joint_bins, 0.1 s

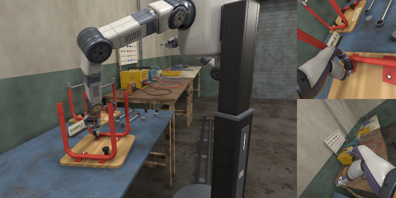R joints 14 23 -10 135 -10 -69 106, 570 -232 1260, 85 46 -25, 49 -86 11, 96, tips 15 -12 123, 21 106 124, 4 106 125, -13 107 122, -28 104 102. L joints 32 69 -86 82 -3 -7 84, 434 452 782, 0 0 -100, -99 17 0, 27, tips 17 -24 125, 25 -66 125, 6 -66 125, -10 -43 56, -22 -41 51. Torso joints 851. Base. Camera -479 818 1201, 75 -62 -25, -65 -76 -4

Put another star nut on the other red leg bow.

128 128 128 128 128 128 128 255 128 128 128 128 128 128 128 128 128 128 128 128 128 128 128 122 128 135 133 126 113 140 95 127 130 128 128 125 128 128 125 128 128 128 129 128 128 129 128 128 128 128
